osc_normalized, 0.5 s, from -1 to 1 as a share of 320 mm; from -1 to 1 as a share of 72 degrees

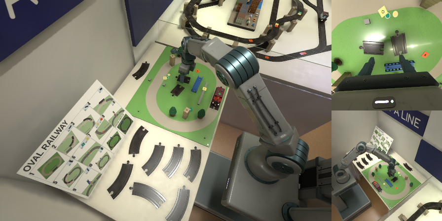R 558 -311 890, 1 -1 -100, -5 -100 1, 70. Base. Camera 398 340 1617, 20 -47 -86, -91 -42 2

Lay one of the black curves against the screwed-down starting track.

[-0.127, 0.419, 0.077, 0.003, 0.002, -0.372, -0.27, 0.000, 0.000, 0.000]
